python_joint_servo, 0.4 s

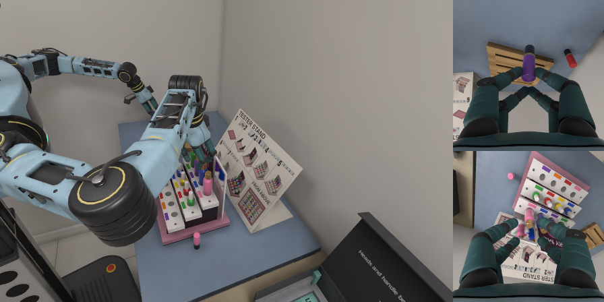R joints 113 67 -100 115 98 -90 -54, 453 -270 311, 15 3 -99, -20 98 0, 30, tips 18 -23 131, 19 23 131, -19 23 131, -19 -23 131. L joints 67 66 -75 103 68 -61 -65, 556 296 163, 43 -10 -90, 24 97 0, 15, tips 18 16 130, 19 -15 131, -19 -5 130, -19 5 130. Torso joints 811. Base. Camera 168 -742 767, 50 61 -61, 80 -59 7
right.servo_j([1.972, 1.175, -1.738, 2.000, 1.705, -1.571, -0.950])
right.gripper.move(0.030)
right.move_thumb(0.018, -0.023, 0.131)
right.move_index(0.019, 0.023, 0.131)
right.move_middle(-0.019, 0.023, 0.131)
right.move_ring(-0.019, -0.023, 0.131)
left.servo_j([1.165, 1.150, -1.317, 1.793, 1.194, -1.072, -1.126])
left.gripper.move(0.015)
left.move_thumb(0.018, 0.016, 0.130)
left.move_index(0.019, -0.015, 0.131)
left.move_middle(-0.019, -0.005, 0.130)
left.move_ring(-0.019, 0.005, 0.130)
torso.move(0.811)
base.move(0.000, 0.000, 0.000)

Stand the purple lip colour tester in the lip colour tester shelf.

left.servo_j([1.196, 1.136, -1.298, 1.847, 1.195, -1.140, -1.072])
left.gripper.move(0.000)
left.move_thumb(0.018, 0.000, 0.124)
left.move_index(0.019, 0.010, 0.118)
left.move_middle(-0.019, 0.016, 0.116)
left.move_ring(-0.019, -0.016, 0.116)
